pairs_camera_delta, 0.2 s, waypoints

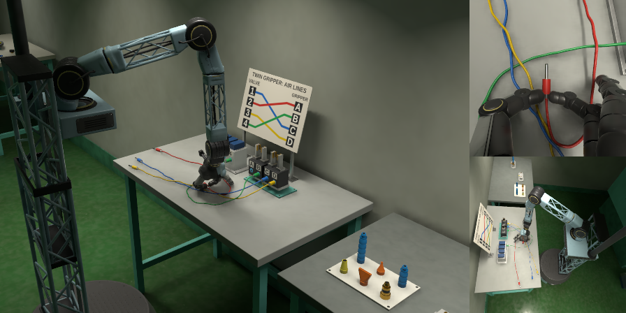R -120 131 2390, -18 59 78, 84 -33 44, 6, tips 0 -18 160, 30 98 175, 0 11 160, -30 106 171. Base. Camera 1116, 0 -91 -41

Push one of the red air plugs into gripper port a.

position x=-1 y=+1 z=+1 rotation rx=-0.2 ry=-0.2 rz=+0.5 grip=-6 thumb thumb_x=+0 thumb_y=+13 thumb_z=-9 index index_x=+0 index_y=-4 index_z=+1 middle middle_x=+0 middle_y=-18 middle_z=-11 ring ring_x=+0 ring_y=-5 ring_z=+3 | base forward=+0 left=+0 turn_left=+0.0
